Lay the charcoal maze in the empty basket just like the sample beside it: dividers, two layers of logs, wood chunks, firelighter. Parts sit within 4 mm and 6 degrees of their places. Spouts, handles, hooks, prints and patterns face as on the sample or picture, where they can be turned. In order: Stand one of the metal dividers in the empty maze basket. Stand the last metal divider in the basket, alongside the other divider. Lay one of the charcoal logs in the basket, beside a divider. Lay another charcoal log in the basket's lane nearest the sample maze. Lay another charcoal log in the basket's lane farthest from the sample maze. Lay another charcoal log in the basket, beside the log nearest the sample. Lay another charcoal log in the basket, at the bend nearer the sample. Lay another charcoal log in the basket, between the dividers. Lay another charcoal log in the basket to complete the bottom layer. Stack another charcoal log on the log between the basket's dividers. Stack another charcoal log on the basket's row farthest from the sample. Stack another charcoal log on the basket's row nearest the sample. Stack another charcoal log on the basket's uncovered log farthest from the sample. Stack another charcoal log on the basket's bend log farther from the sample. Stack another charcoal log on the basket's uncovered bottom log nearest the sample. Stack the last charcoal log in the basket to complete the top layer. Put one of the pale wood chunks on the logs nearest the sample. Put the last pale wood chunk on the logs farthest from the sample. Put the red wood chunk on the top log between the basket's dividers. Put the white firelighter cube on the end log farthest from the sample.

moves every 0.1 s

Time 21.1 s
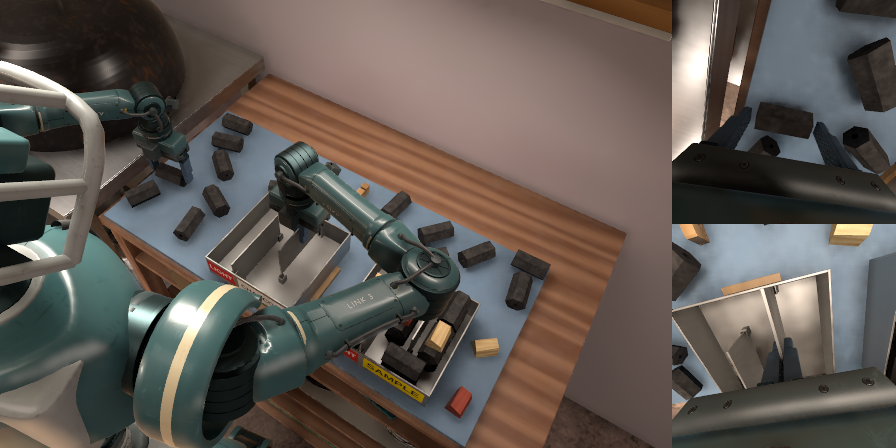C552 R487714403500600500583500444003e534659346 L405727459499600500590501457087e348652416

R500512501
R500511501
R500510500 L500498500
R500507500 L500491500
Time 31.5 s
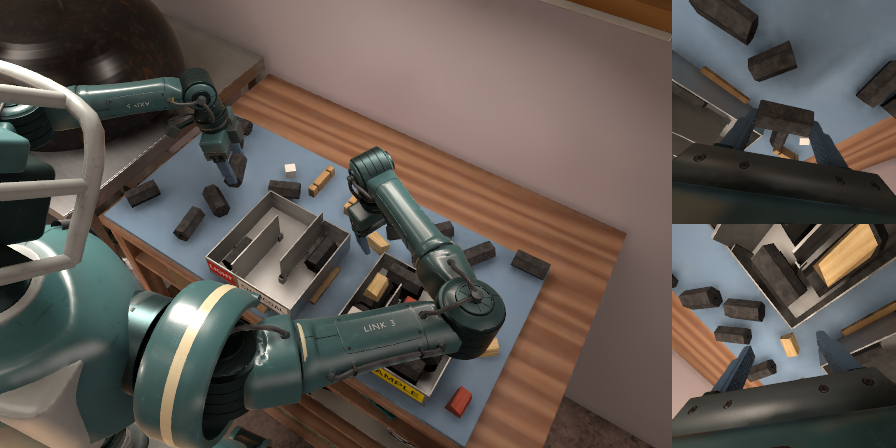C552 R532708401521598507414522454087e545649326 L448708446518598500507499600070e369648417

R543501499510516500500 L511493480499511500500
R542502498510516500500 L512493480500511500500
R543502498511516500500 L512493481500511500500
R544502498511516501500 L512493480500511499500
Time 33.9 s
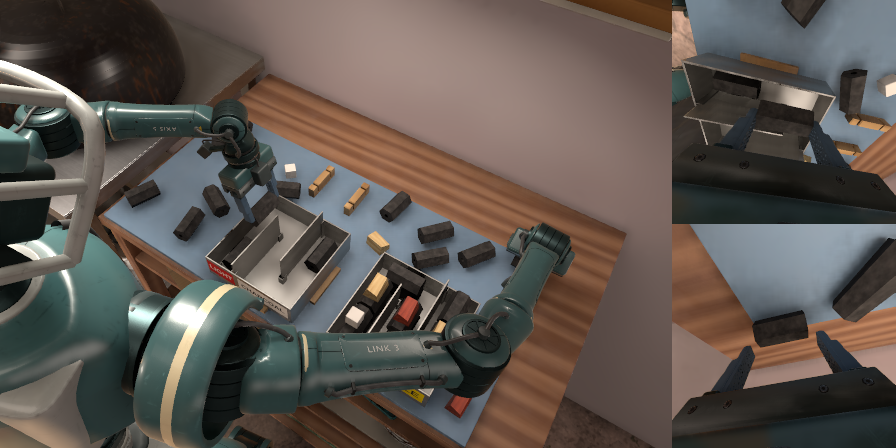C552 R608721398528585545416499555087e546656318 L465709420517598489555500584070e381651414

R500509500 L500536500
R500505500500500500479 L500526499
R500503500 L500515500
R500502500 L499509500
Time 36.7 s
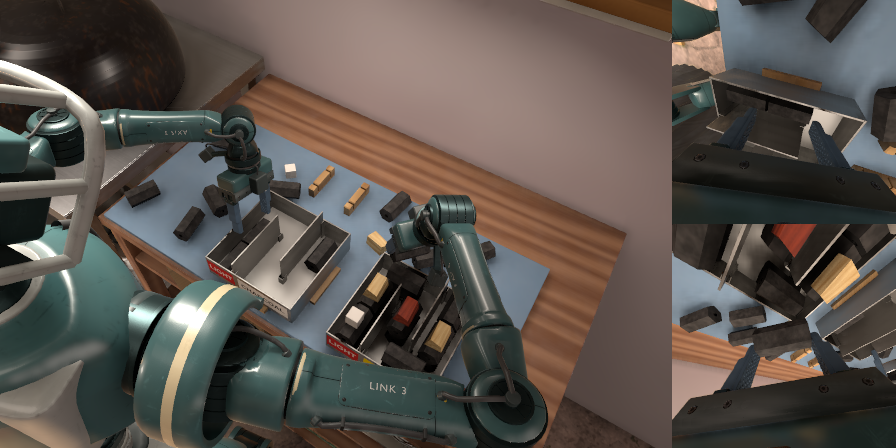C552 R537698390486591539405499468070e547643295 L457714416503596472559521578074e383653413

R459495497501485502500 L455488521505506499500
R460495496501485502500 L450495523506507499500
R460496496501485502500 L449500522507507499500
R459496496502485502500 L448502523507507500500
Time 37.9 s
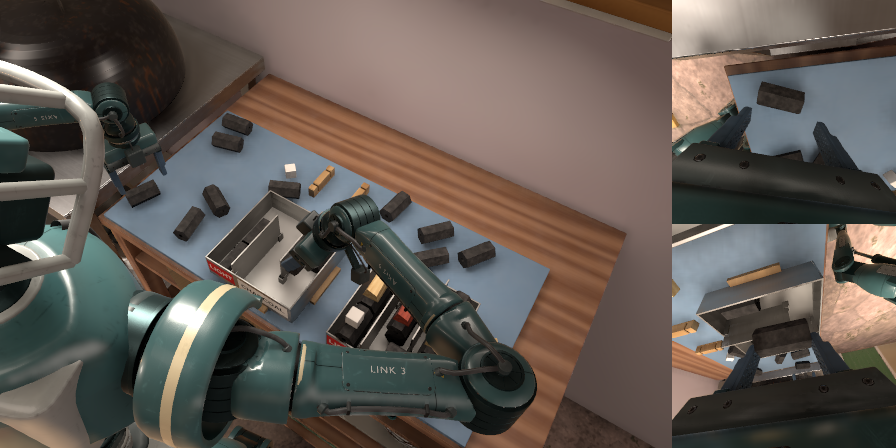C552 R486698385457586530443500418070e548647304 L394717443500600499580500560087e328648410

R493507499 L491507504
hold
L500500501
hold
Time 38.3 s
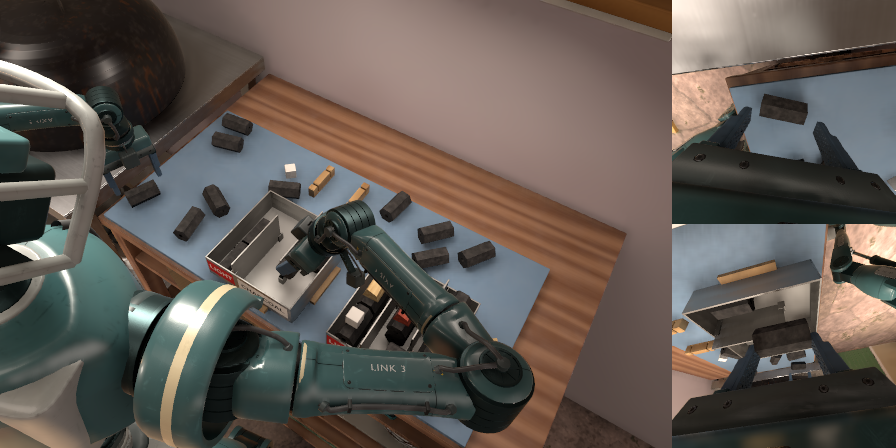C552 R485700385456585529445500417070e548648305 L391719444500600500581500559087e327648409

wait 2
R501500500
L500500499500501500500
R501500500
L500500500
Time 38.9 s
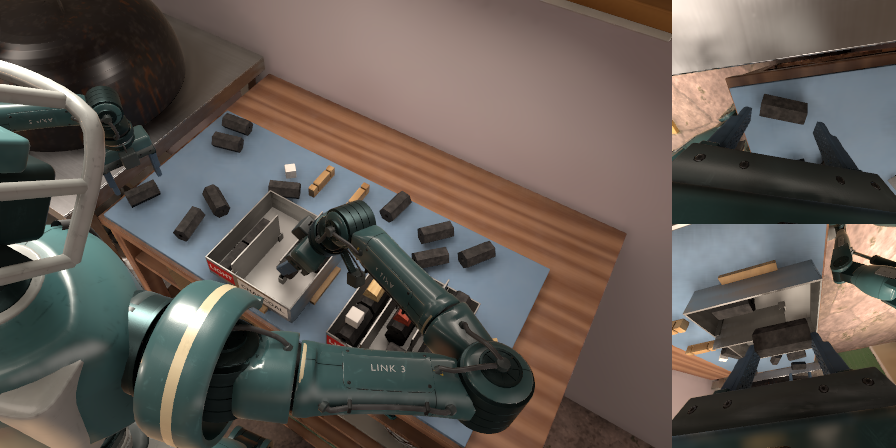C552 R485700385456585529444500417070e548648305 L391718444500600500581500558087e327648409

hold
hold
R499513500 L500509500
R499527501 L500517500
R499538501 L500518500e503503501
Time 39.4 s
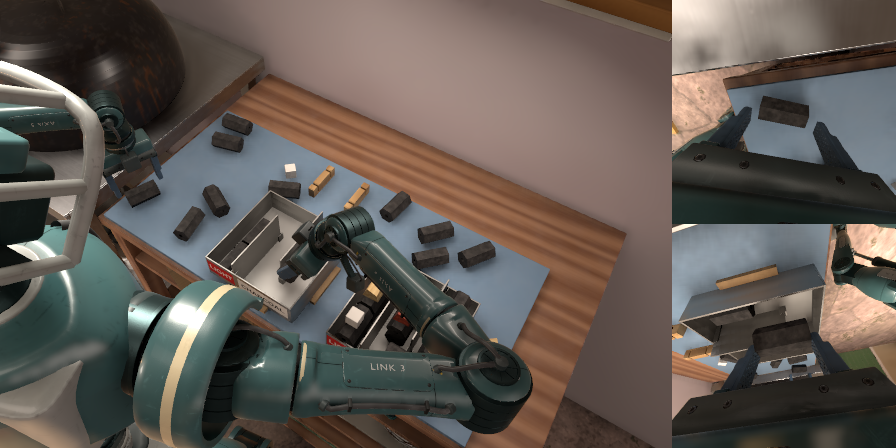C552 R485705385456585529444500417070e548649306 L391722444500600500581500559087e327650409

R500542500 L500514500
R500536499 L500509500
R500525499 L499506499500500500479
R500516500 L500503500
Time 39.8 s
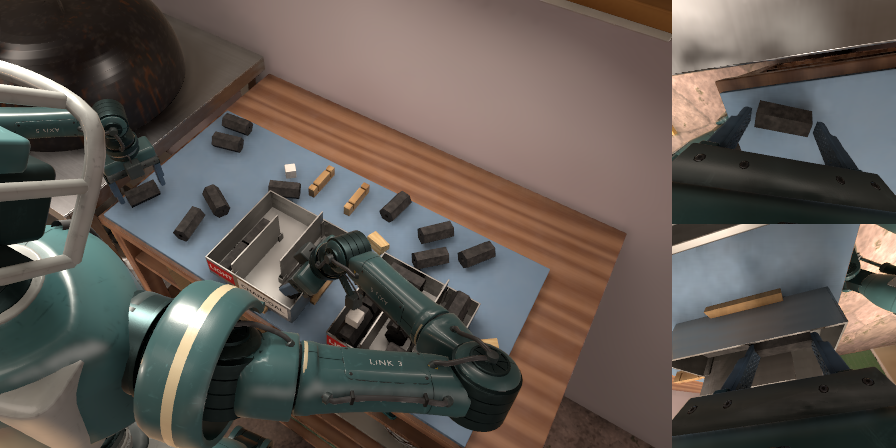C552 R485721385456585529444500417070e547654307 L391727444500600500581500558085e328650410

R501509501
R503504504 L500501500
R506501508
R506500510
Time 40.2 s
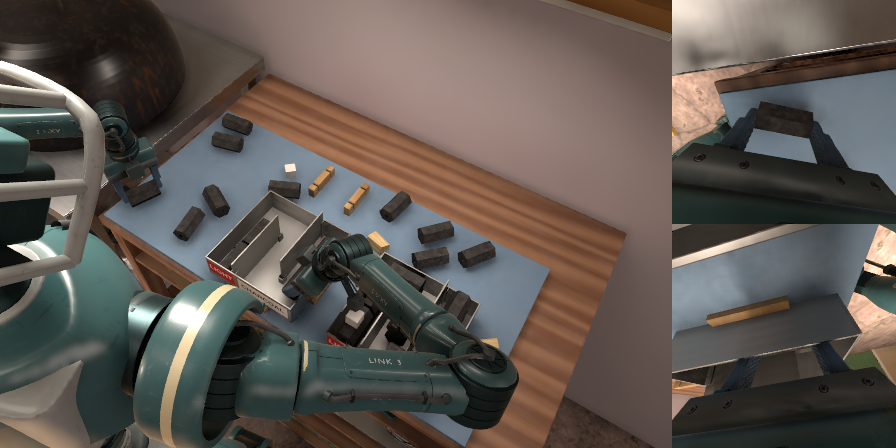C552 R486723387456585529444500417070e546656309 L391727444500600500581500558070e328651410

R505500508 L500499500500500500495
R504500506 L500492500
R502500503 L501484499
R499501499 L508480494500503500500
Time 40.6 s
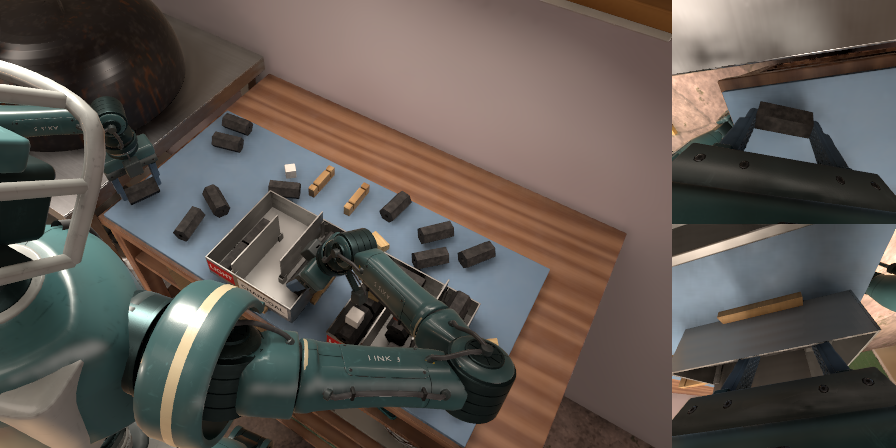C552 R488723389456585529444500417070e546656310 L391725444500600500581500558070e328649409

R498502496500500500510 L515479488500507500500
R498501496500500500504 L522482483500509500500
L524486480500510500500
L526488480500511500500
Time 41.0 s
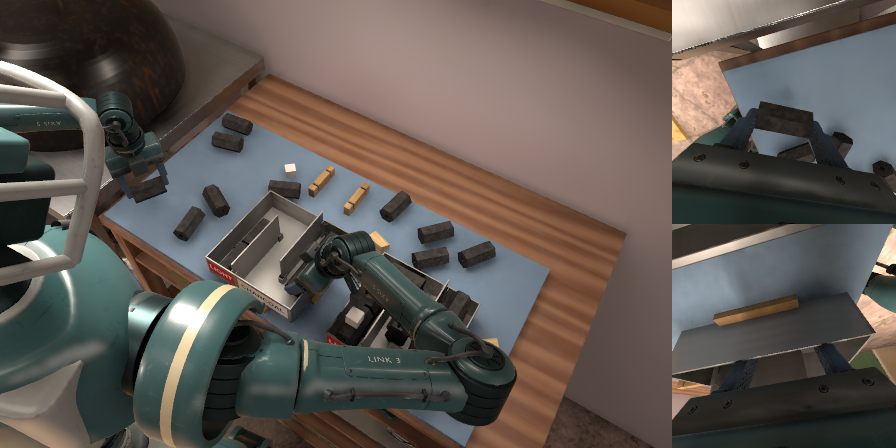C552 R487724388456585529444500417074e546656310 L398717438500600500587500550070e331647411

R500500500501501499500 L525489480500511500500
R502498499505504496500 L526490479499511500500
R504495498510507493500 L526490479499511500500
R505493498512509492500 L526490479500511500500
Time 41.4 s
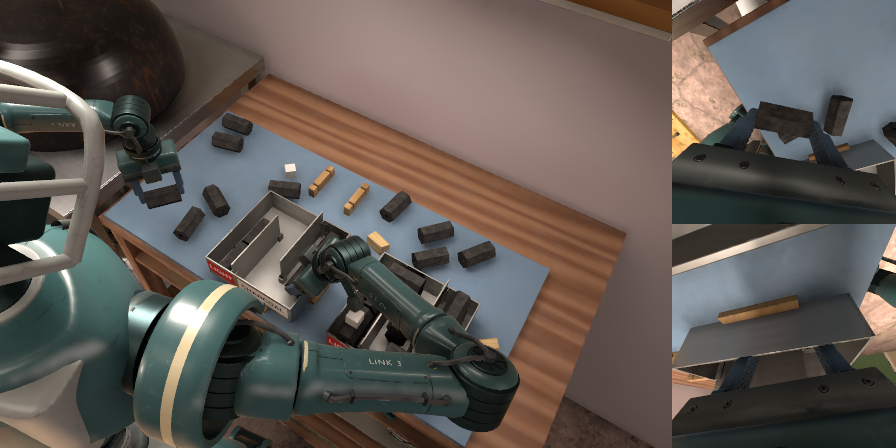C552 R488723388461585535441506419074e547655307 L410712430500600500594500535070e339646414

R504493499512509492500 L526491479500511500500
R504495502507505495500 L526492479500511500500
R504498504 L526492479500512500500
R504499505 L526492479500512500500
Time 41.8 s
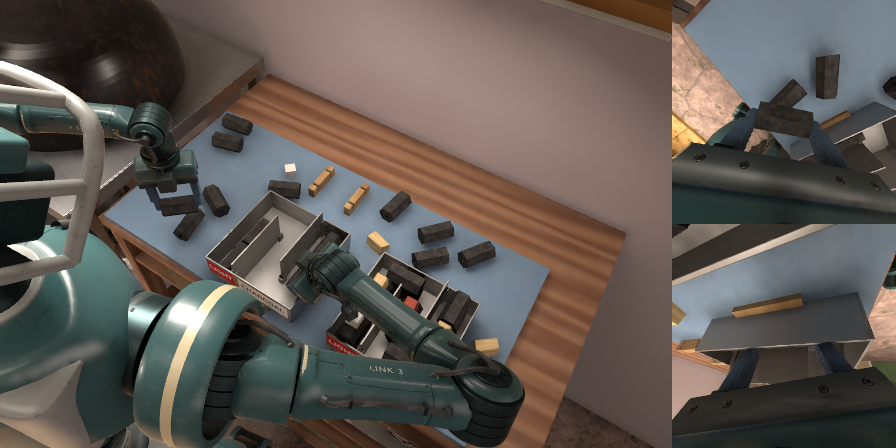C552 R490721388473582550435523427074e547654303 L423708420500600500599500516070e349645417

R502497503 L526492480500511499500
R501487501 L526492479500511499500
R503477502 L526493479500511500500
R512474511498501499500 L527493479500511500500
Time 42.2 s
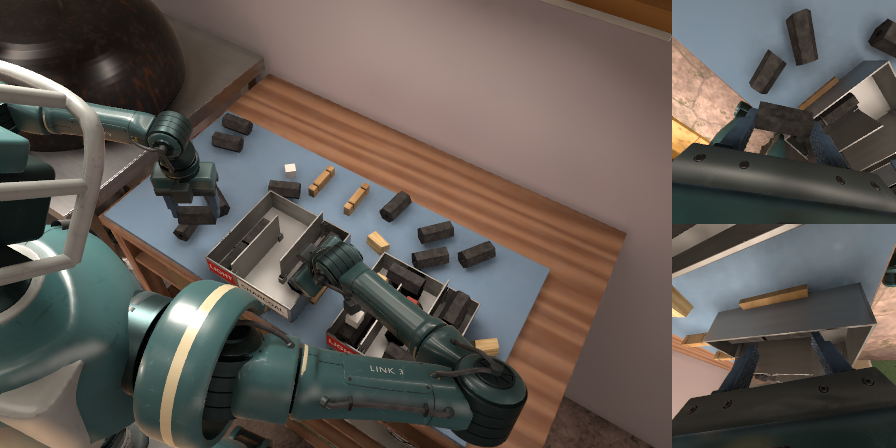C552 R490717389473582550435522427074e547652303 L433705412500600500600500501070e360644418

R523478522495501499513e502492513 L526494479500511500500e530494498
R531486530492500498500 L526494479500512500500
R536494535491500498500 L527494479500512500500
R537500536491501498500 L527494479500511500500
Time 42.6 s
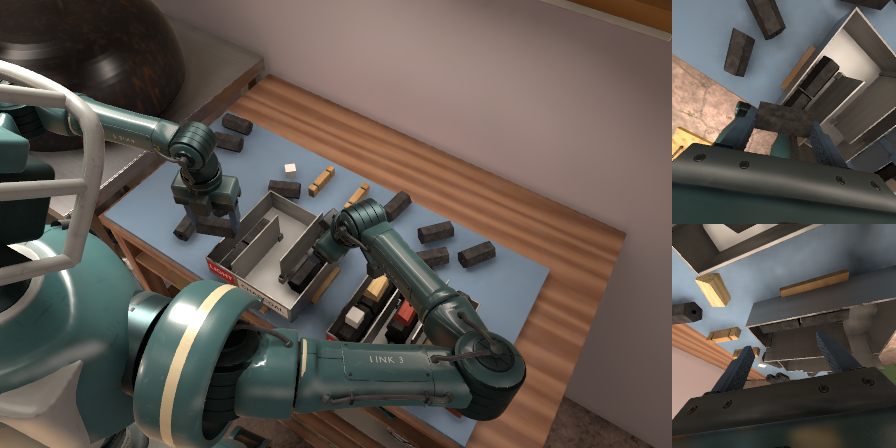C552 R501709399475587543435517426087e547651311 L444702403500600501599500484070e373642417

R538502536491501497500 L526495479500511499500
R538503536491501497500 L526495478500512499500
R538505536491501497500 L527496478500512500500
R538507535492501496500 L527497479500511500500
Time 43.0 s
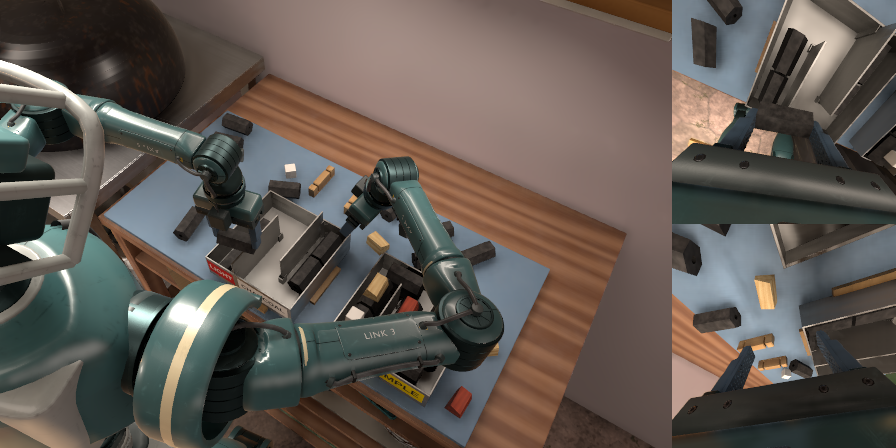C552 R516710415477592530435509425087e544654328 L456700394500600501594500467070e386641414

R538508535492501496500 L526497479499511500500
R536509533492501496500 L524499480499511499500
R533510531492501496500 L523501481500510499500
R527511524494501497500 L518504485500508500500
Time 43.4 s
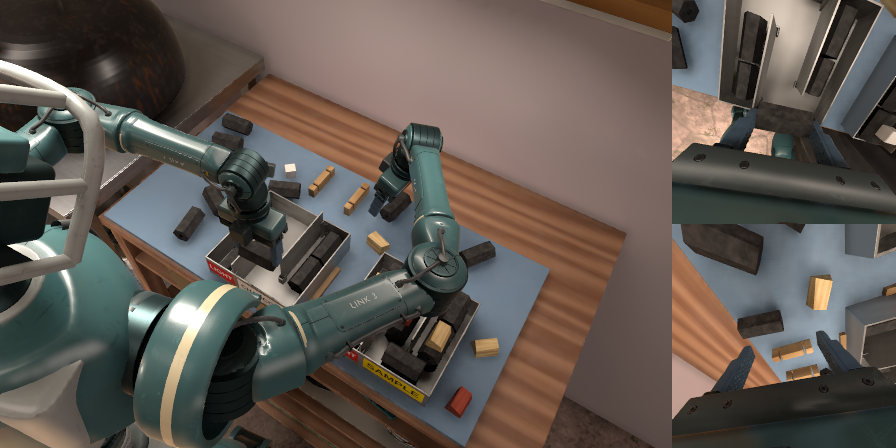C552 R531713430481596519434502425087e534654348 L467700385500600500587500452070e398641409

R519511517496501498500 L512507490500505500500
R512509509498501498500 L506506495500503500500
R505504504
L500500500
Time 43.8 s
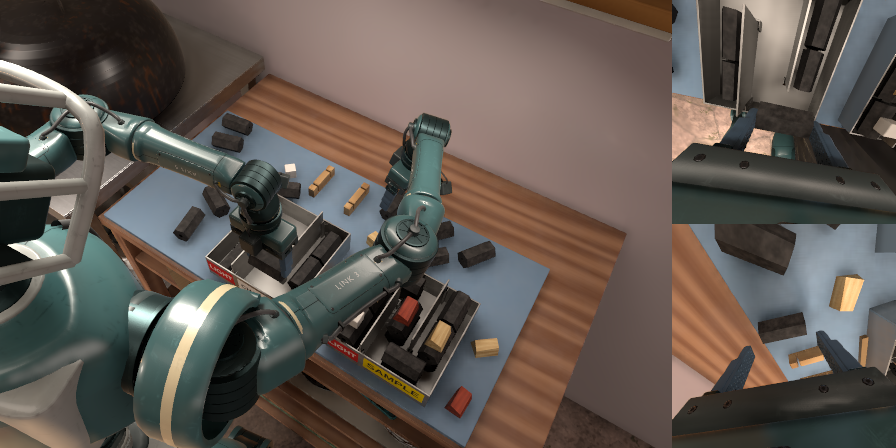C552 R538717436482598513434498425087e527655357 L472702382500600500584500445070e402642406

R501501500
L500500500
R501506500 L500508500
R500514499 L500519500
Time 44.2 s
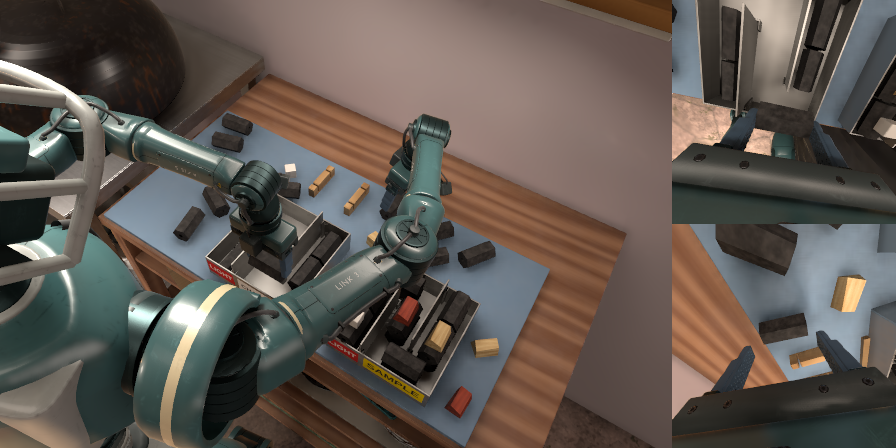C552 R538718436483598514434499425087e527655357 L472703381500600500584500445070e402643406

R500518500 L501530500
R500516500 L501537500
R500511500 L500536500
R499507500500500500479 L499530500
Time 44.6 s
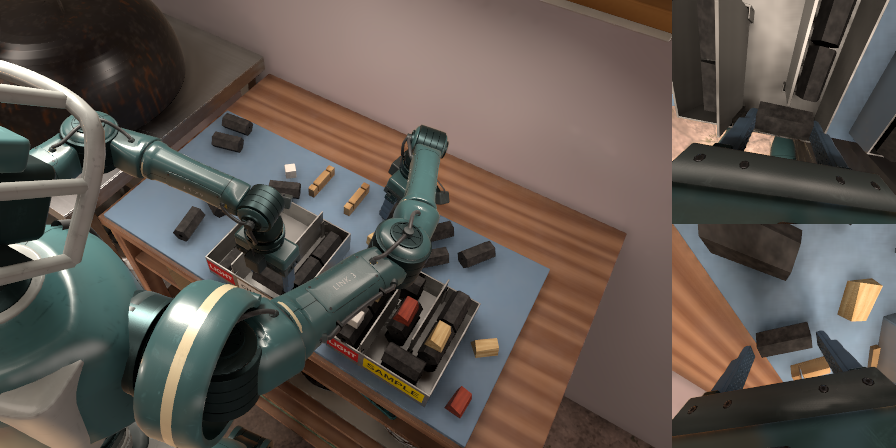C552 R538725436483598514434499425087e525658358 L472718382500600500584500445070e402650405

R500504500 L500523500
R500502500 L500515500
L500510500
L500506500500500500510
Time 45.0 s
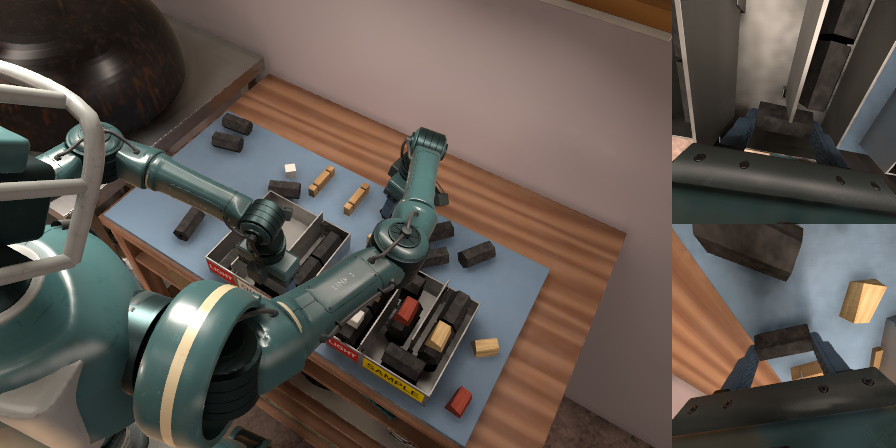C552 R538726436483598514433499425070e525658358 L472725381500600500584500445070e403654404

hold
R500500500500500500495
R500494500
R500484500
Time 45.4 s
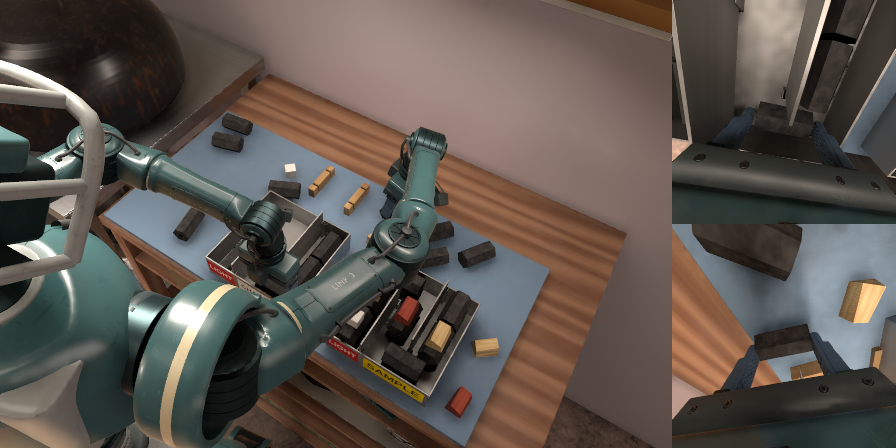C552 R538725436483598514434499425070e525658358 L472726382500600500584500445080e403655404

R497472498 L500492500
R490464495500499500500 L500480500
R481465490 L499467501
R473470486500498500500 L497457503500501500507
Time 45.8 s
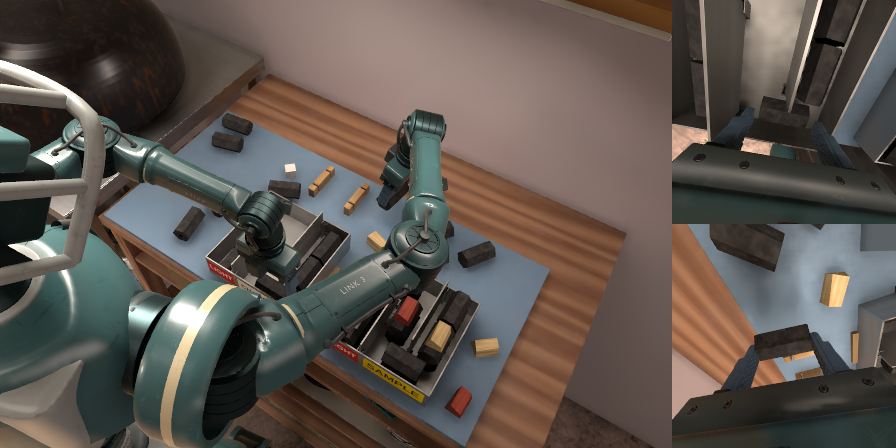C552 R535713435483598514434499425070e532653353 L472720382500600500584500445080e402650405

R468477482 L491460514500503500500
R465481481500498501500 L482471528500507500500
R462485481500497501500 L476484539500509500500
R461489481 L473494543500509500500
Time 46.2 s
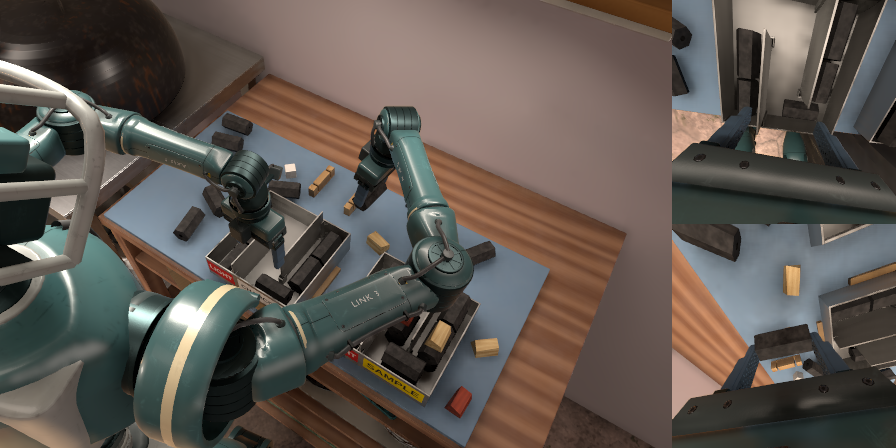C552 R519703426483598513437500422070e537650344 L465705392500600500579500438087e393643411

R461491480499498500500e506494490 L473501544500509501500
R461493479499497501500 L473505544500510501500
R461495480500497501500 L473508544500510500500
R460496480500498501500 L473510543500510500500
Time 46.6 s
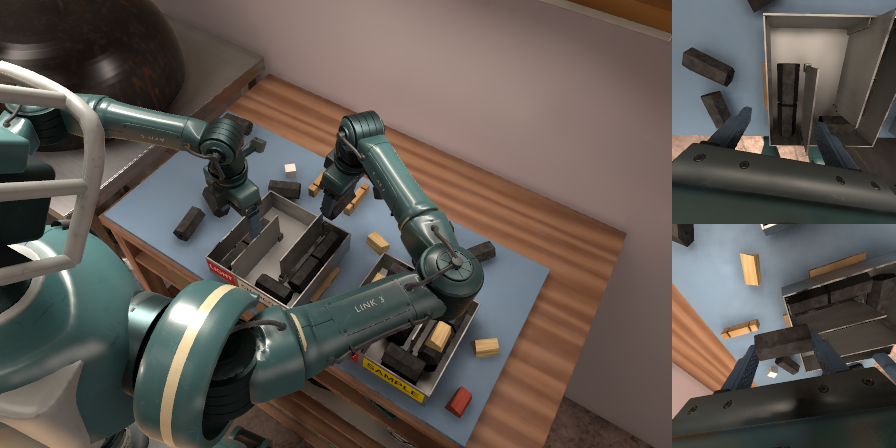C552 R503699417483598513440500420070e540649341 L453706411500600500569500428087e379643416

R460497479500498500500 L473512543500510500500
R461499479499497500500 L474513542500509500500
R461501480499497500500 L474515542501509500500
R461502480500498501500 L475517541501509500500
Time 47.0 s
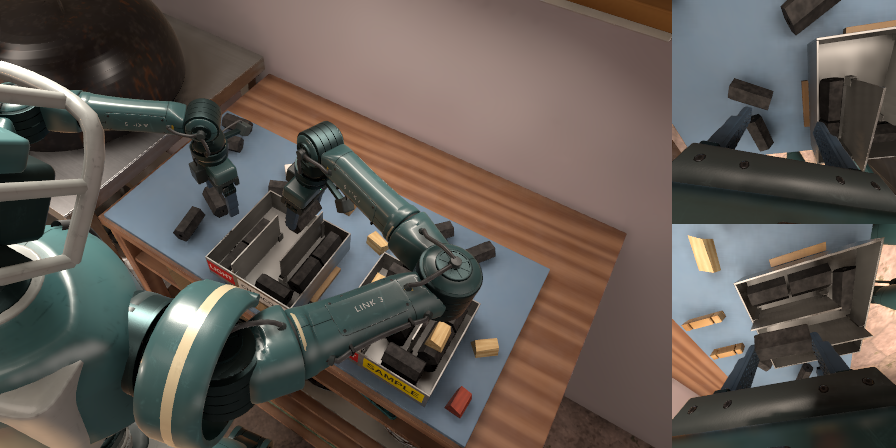C552 R486699408483598512442500418070e539650341 L441712429500600500558500418087e368645417

R467503482500498501500 L479518533500508500500
R477504488 L486516521500505500500
R488503494500499500500 L493510511501503500500
hold
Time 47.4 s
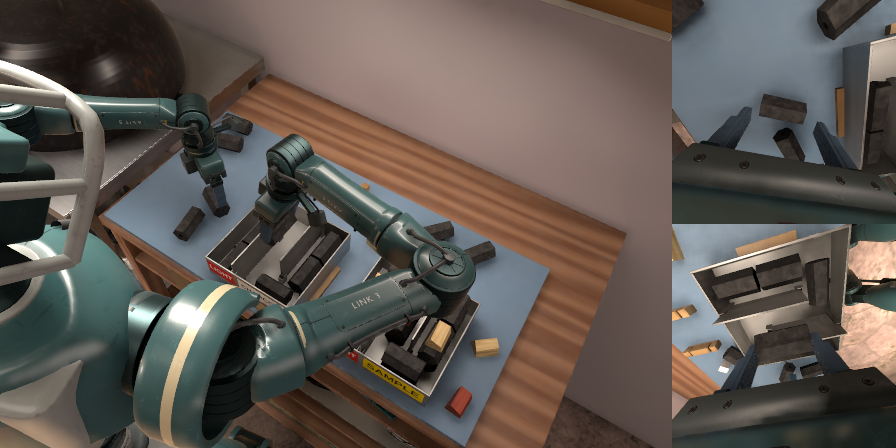C552 R475700402483598512444500417070e538651343 L434718439500600500551500414087e364648417

L500501501
R500500500
hold
hold
R500512500500500501500 L500508499
